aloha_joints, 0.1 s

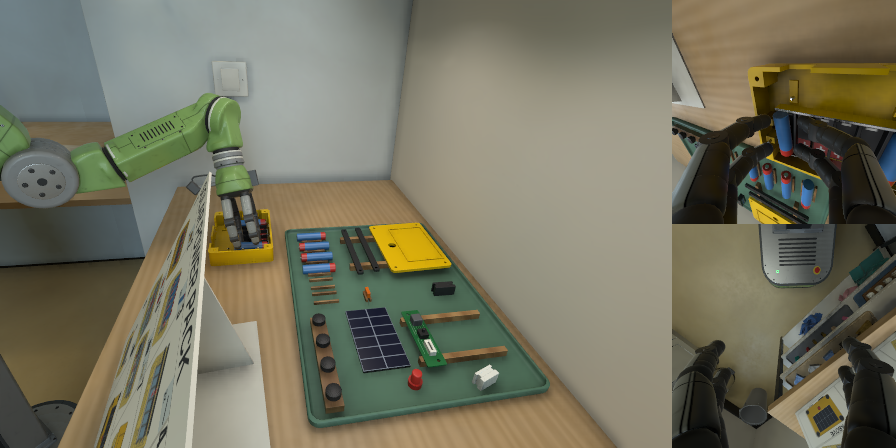R joints -20 -45 93 71 106 164 36, 377 -91 962, 0 0 -100, 0 100 0, 126, tips 18 -74 147, 18 74 147, -18 74 147, -18 -74 147. L joints 67 -5 27 87 157 137 23, 333 500 838, 41 -19 -89, -58 69 -42, 28, tips 18 22 147, 18 -22 147, -18 -21 146, -18 22 147. Torso joints 722. Base. Camera 815 51 1237, -45 75 -49, 84 54 5
[1.169, -0.094, 0.470, 1.524, 2.733, 2.394, 0.395, 0.22, 0.018, 0.022, 0.147, 0.018, -0.022, 0.147, -0.018, -0.021, 0.146, -0.018, 0.022, 0.147, -0.343, -0.790, 1.615, 1.233, 1.850, 2.857, 0.622, 1.00, 0.018, -0.074, 0.147, 0.018, 0.074, 0.147, -0.018, 0.074, 0.147, -0.018, -0.074, 0.147, 0.722, 0.000, 0.000, 0.000]

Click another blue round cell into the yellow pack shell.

[1.172, -0.095, 0.480, 1.525, 2.721, 2.413, 0.385, 0.17, 0.018, 0.017, 0.147, 0.018, -0.017, 0.147, -0.018, -0.016, 0.146, -0.018, 0.017, 0.147, -0.343, -0.790, 1.615, 1.234, 1.850, 2.857, 0.622, 1.00, 0.018, -0.074, 0.147, 0.018, 0.074, 0.147, -0.018, 0.074, 0.147, -0.018, -0.074, 0.147, 0.722, 0.000, 0.000, 0.000]
